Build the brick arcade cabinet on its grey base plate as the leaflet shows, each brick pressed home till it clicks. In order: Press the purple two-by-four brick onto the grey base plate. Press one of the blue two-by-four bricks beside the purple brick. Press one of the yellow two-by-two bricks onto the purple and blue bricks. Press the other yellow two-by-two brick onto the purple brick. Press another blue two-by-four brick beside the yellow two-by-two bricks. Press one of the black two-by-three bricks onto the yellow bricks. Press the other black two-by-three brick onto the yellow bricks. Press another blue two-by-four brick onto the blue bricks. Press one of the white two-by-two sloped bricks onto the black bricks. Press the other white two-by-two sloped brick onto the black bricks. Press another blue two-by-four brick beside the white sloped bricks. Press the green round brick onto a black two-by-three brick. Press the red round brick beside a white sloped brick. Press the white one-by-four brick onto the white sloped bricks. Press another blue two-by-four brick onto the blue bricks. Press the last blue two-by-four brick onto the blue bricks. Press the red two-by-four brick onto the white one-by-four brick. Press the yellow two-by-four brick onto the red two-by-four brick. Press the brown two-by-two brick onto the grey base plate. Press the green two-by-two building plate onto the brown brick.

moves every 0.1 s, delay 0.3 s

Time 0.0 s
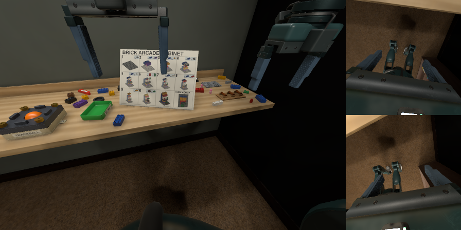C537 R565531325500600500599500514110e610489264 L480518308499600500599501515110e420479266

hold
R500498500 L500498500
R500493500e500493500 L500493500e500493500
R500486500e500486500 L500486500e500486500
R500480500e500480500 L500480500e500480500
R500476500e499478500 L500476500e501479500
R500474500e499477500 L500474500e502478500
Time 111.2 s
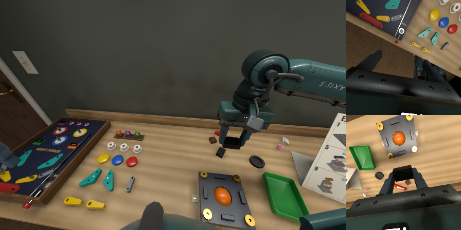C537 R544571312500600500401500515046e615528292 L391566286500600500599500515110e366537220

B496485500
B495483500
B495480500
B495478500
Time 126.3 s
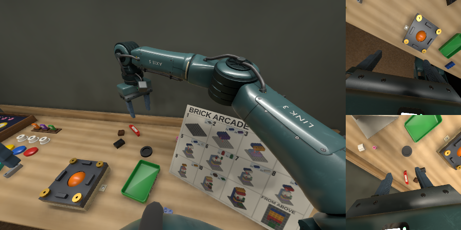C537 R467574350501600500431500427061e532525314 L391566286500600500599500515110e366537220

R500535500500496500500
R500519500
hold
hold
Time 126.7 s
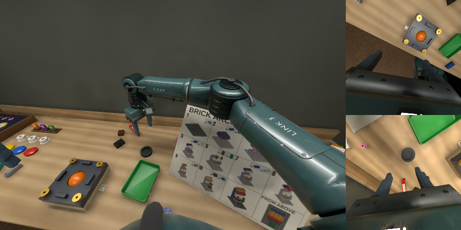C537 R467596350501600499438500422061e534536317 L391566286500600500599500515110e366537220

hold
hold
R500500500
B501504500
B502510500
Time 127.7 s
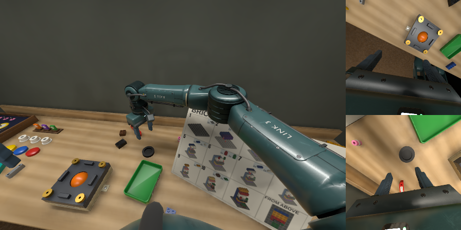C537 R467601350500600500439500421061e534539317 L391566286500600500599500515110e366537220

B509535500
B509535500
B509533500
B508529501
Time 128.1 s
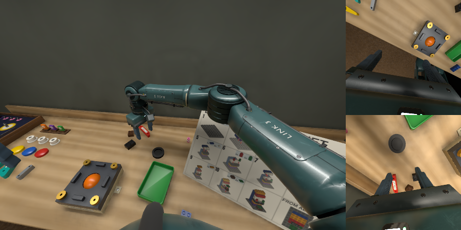C537 R467601350501600500439500421061e534539317 L391566286500600500599500515110e366537220

B506525501
B505520500
B503514500
B502506500
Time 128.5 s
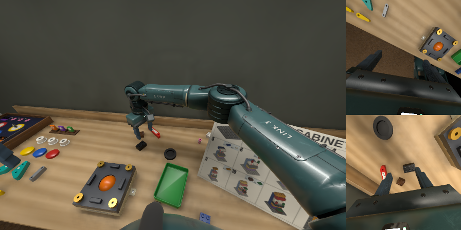C537 R468601350501600500439500421061e534539317 L391566286500600500599500515110e367537220

hold
hold
hold
hold
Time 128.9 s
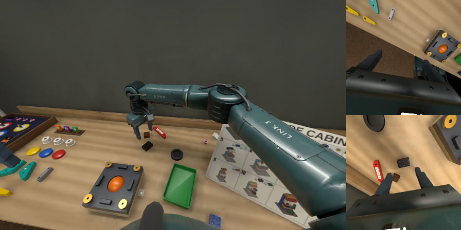C537 R468601350501600500439500421061e534539317 L391566286500600500599500515110e367537220

hold
hold
R500517500
R499533500
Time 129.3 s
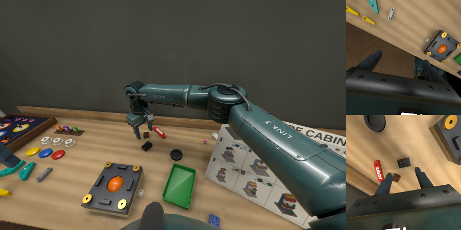C537 R467601350501600500439500421061e534539317 L391566286500600500599500515110e366537220

R499539500
R499533500
R499520500
R500507500
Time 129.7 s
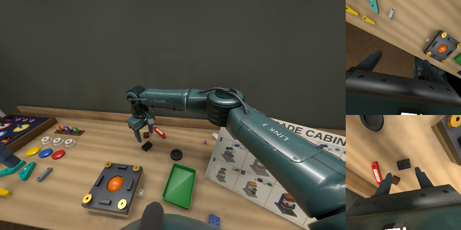C537 R467608350501600499439500421061e533543317 L391566286500600500599500515110e366537220

hold
hold
hold
hold
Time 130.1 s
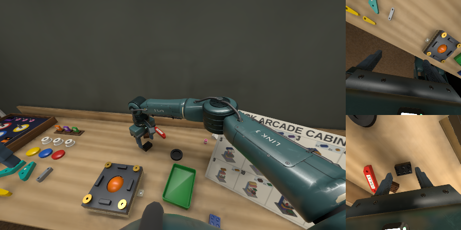C537 R467617350501600500439500421061e532548316 L391566286500600500599500515110e366537220

R499508500500500500497
R499516500
R500518499
R500513499
R500507500
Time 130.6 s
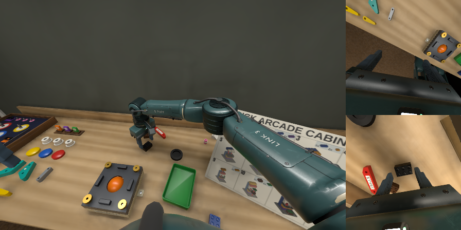C537 R467619350501600500439500421058e532548316 L391566286500600500599500515110e366537220

hold
R500500500
R500500500500500500478
R500500500
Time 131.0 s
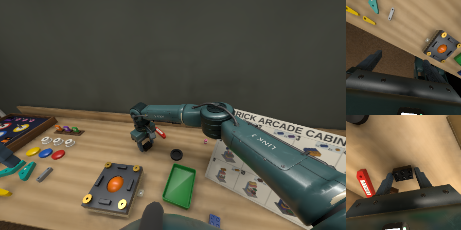C537 R467624350501600500439500421058e531551315 L391566286500600500599500515110e366537220

hold
hold
hold
hold
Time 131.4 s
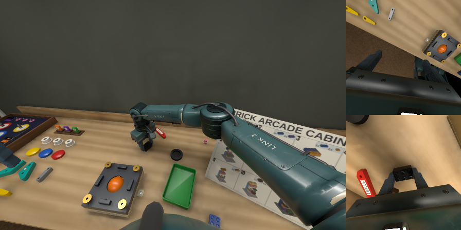C537 R467624350501600500439500421047e531551315 L391566286500600500599500515110e366537220

R500482500500501500500
R500463500500502500500
R500450501500503500500
R500447500500505500500
R500445500500506500500
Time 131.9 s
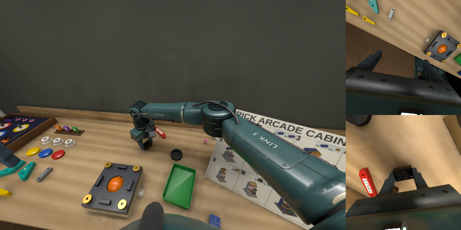C537 R467619350501600500438500421046e531550315 L391566286500600500599500515110e366537220

R500444499500506500500
R500445500500506500500
R500445500500506500500
R500444500499506499500
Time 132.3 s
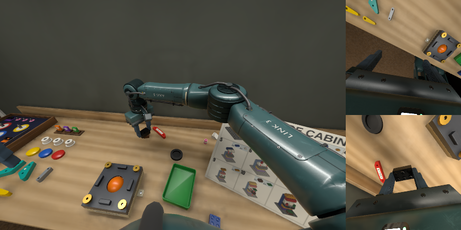C537 R467596350500600500433500426046e534538317 L391566286500600500599500515110e366537220

R502445500500505499500
R508447499500505500500
R517449499500506500500
R530458498500506500500
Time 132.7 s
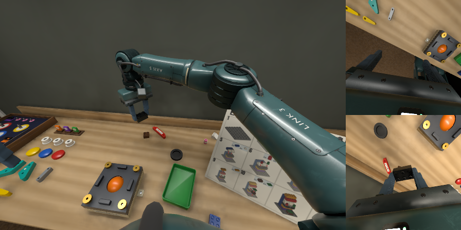C537 R467572350501600499427500432046e532526315 L391566286500600500599500515110e366537220

R541467497500506500500
R550480496500506500500
R554491495499506500500
R556497495499506499500e556496499
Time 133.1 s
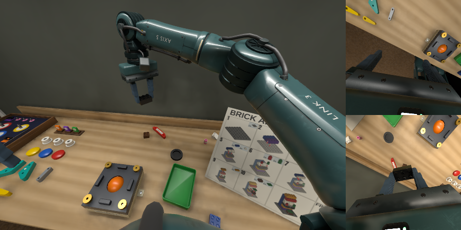C537 R476553349500600500421500438046e537516313 L391566286500600500599500515110e366537220

R556499495500506499500e554491493
R556500495500506499500e554493489
R555500495499506500500e551499488
R555500495499506500500
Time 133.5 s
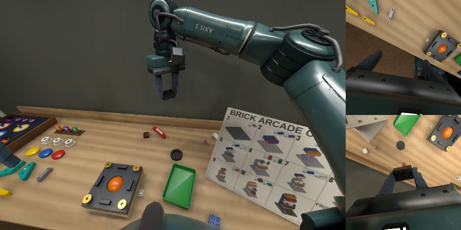C537 R498548347500600500416500446046e560512314 L391566286500600500599500515110e366537220

R555500495500506500500
R556500495500506499500
R556500495500505499500
R556500496500505499500
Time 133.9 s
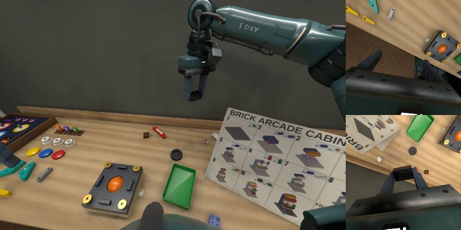C537 R522549345500600500412500453046e582512310 L391566286500600500599500515110e366537220

R555499496500506500500e536504474
R555499495499506500500e533501471
R554499494500506500500e530505472
R556500495500506500500e528511474
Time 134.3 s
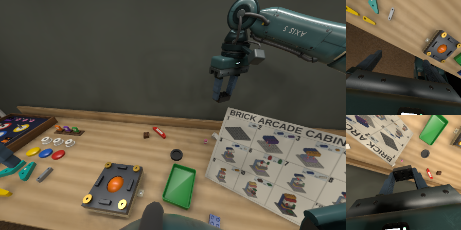C537 R546549343500600500408500460046e600515301 L391566286500600500599500515110e366538220

R556500496500506499500e525513475
R556500496500506499500e522513476
R555499495500506500500
R556499495500506500500
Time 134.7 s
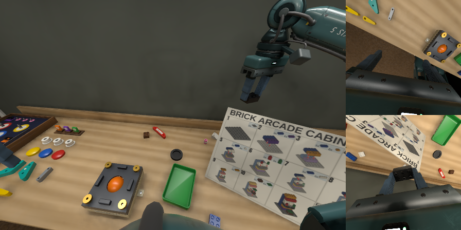C537 R569548341500600500405500469046e614518290 L391566286500600500599500515110e366537220

R555499495500506499500
R555499495500506499500e511505480
R555499496500506499500e509499480
R555499496500506500500e507498482
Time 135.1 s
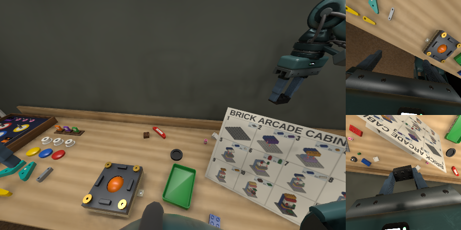C537 R593548339500600500403500477046e623524280 L391566286500600500599500515110e366537220

R556499495500506500500e505497487
R556499495500506500500e504499489
R555499495500506499500e502498494
R555500496500506499500
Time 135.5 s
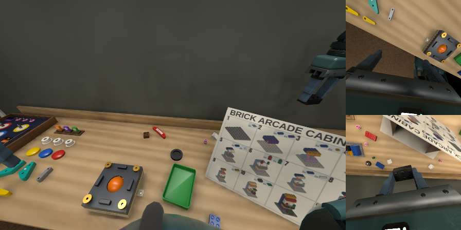C537 R617548338500600500401500486046e627525272 L391566286500600500599500515110e366537220

R555500496500505499500
R555503496500505499500
R553509497500506499500
R548521498500506499500
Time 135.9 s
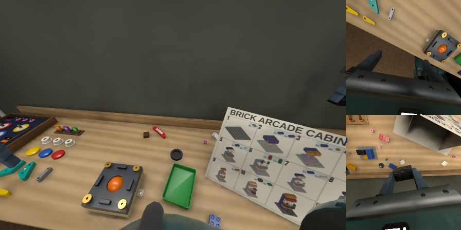C537 R640548335499600499400499495046e628524269 L391566286500600500599500515110e366537220

R540534498500506499500
R528545499500506499500
R517552500501506499500
R507554501501505500500
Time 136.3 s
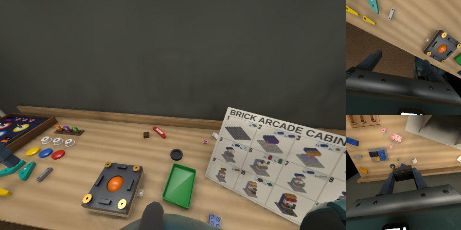C537 R661554333500600499400500503046e626523272 L391566286500600500599500515110e366537220

R502553501501505500500
R500545501500505500500
R499535500500504500500
R499519501
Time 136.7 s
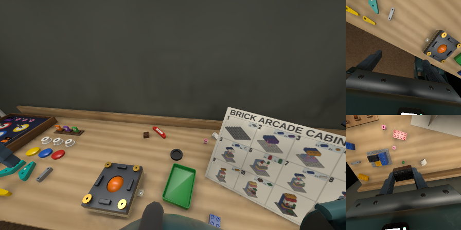C537 R668576333500600499401500511046e628531271 L391566286500600500599500515110e366537220

hold
hold
hold
hold
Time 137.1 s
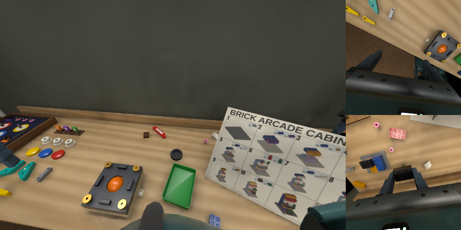C537 R668588333501600499401501515046e630535269 L391566286500600500599500515110e366537220

hold
B499496500
B497490500
B495483500
B494478500
B493472500
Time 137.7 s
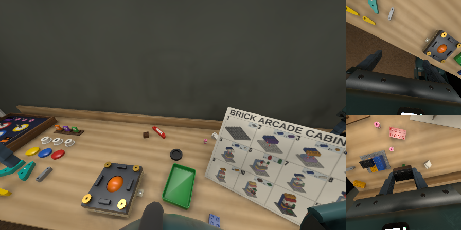C537 R668587333501600500401501515046e630535269 L391566286500600500599500515110e366537220

B492468500
B491466500
B490465500
B490465500
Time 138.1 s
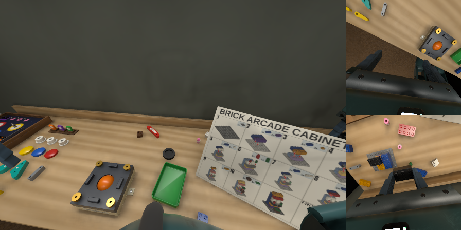C537 R668587333501600500401501515046e628535269 L391566286500600500599500515110e365537220

B491466501
B492470501
B493475500
B495481500
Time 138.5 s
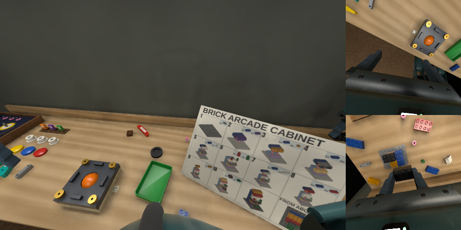C537 R668588333501600500401501515046e628535269 L391566286500600500599500515110e364537221

B497486500
hold
hold
hold
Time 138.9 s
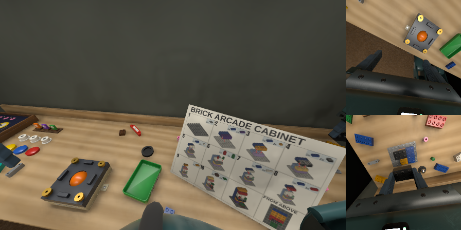C537 R668588333500600500401500515046e629535269 L391565286500600500599500515110e365537221

hold
hold
R501512500
R501522500
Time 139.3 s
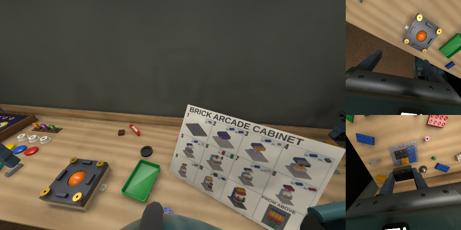C537 R668587333501600500401501515046e630535269 L391566286500600500599500515110e367537220

R501530500
R501533501
R501530501500500501500
R502523501
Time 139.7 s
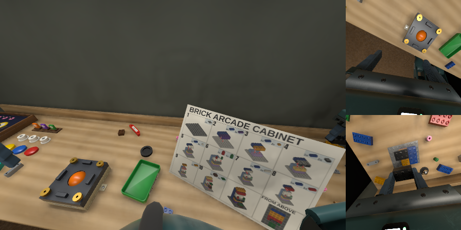C537 R668594333501600499401501515046e630536269 L391566286500600500599500515110e366537220

R501513501
R500504500501500500500
hold
hold
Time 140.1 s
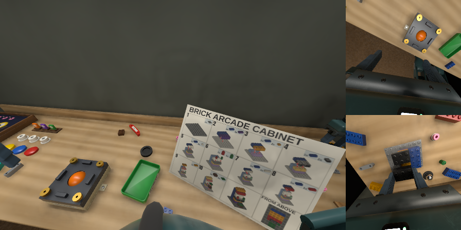C537 R669605333500600499401500515046e629538271 L391566286500600500599500515110e366537220

R499505499
R499510499
R499512498
R499511499
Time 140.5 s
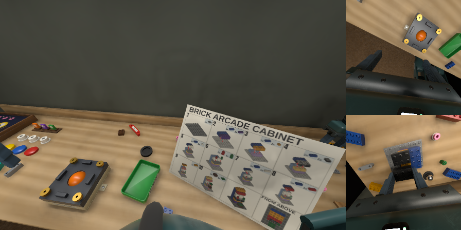C537 R669605333500600500401500515046e629539271 L391566286500600500599500515110e366537220

R499509499
R500507500
R500507500
R500509500
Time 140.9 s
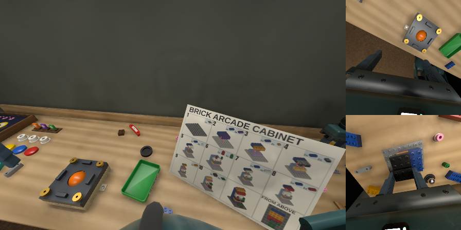C537 R668610333500600500401500515046e629540270 L391566286500600500599500515110e366537220

R500511500
R500512500
hold
hold
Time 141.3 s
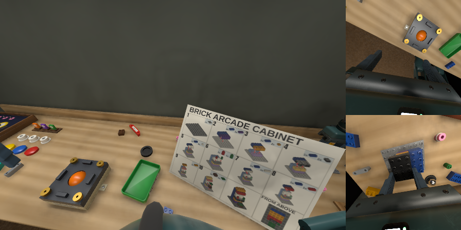C537 R669612333500600500401500516046e629540271 L391566286500600500599500515110e367537221

R500506499
R500502499
hold
R500501500
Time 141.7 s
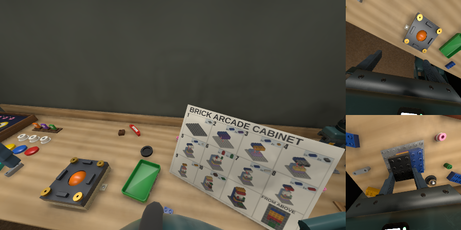C537 R669612333500600500401500516046e629540272 L391566286500600500599500515110e367537221

hold
hold
R500501500500500500510
R500501500500500500509
hold
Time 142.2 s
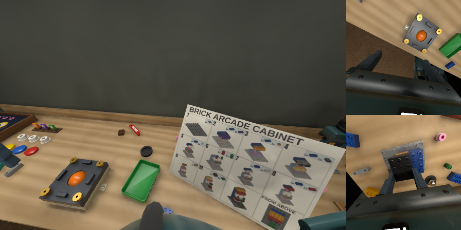C537 R668612333500600500401500515046e629540271 L391566286500600500599500515110e366537220

hold
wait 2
R500485500500494500500
R498471501500487500505
R492468505500476500500
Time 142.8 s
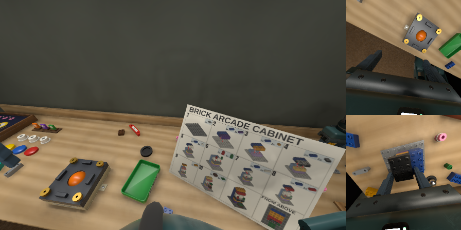C537 R668612333500600500401501515055e629540271 L391566286500600500599500515110e366537220

R485475511500467500504
R479484515500463500500
R474491518500462500504
R472496519500461500500
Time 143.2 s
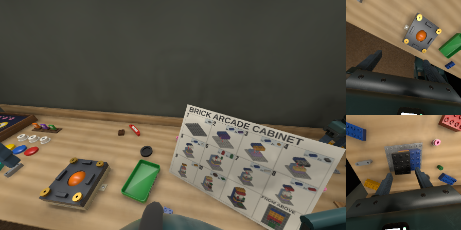C537 R667603334500600500400500497060e630539269 L391566286500600500599500515110e366537221

R472500519500461500504
R472503519500462500500
R472504519500462500504
R472505518500462500500
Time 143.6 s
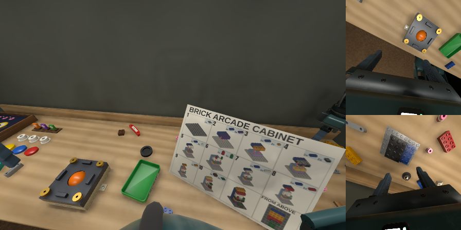C537 R657599341500600500417500444068e629538271 L391566286500600500599500515110e366537220

R472505518500462501500
R473506519500461501500
R474508519500462500500
R474511518500462500500
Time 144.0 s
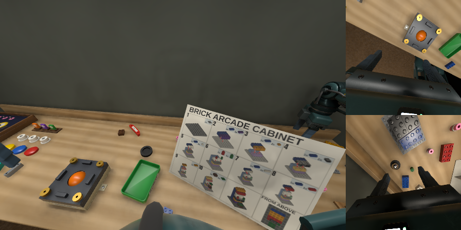C537 R645600349501600500459500409076e627537276 L391566286500600500599500515110e366537220

R474513517500462500500
R477518515500461500500
R480522513500461500500
R486526510500463501500
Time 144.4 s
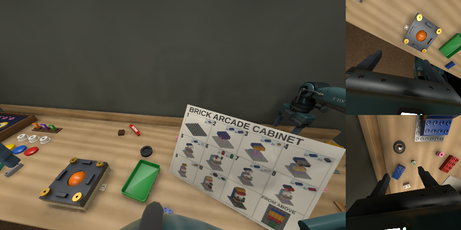C537 R633603357500600500514500401076e623537283 L391566286500600500599500515110e366537220

R491526506500467501500
R496517502500480500500
R499506501501492500500
hold
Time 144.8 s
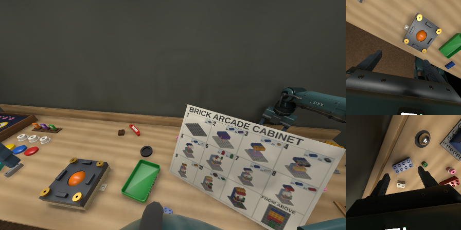C537 R625612362500600500565500424076e619540290 L391566286500600500599500515110e366537220

hold
R504508499e499500502
R507515498
R506518498
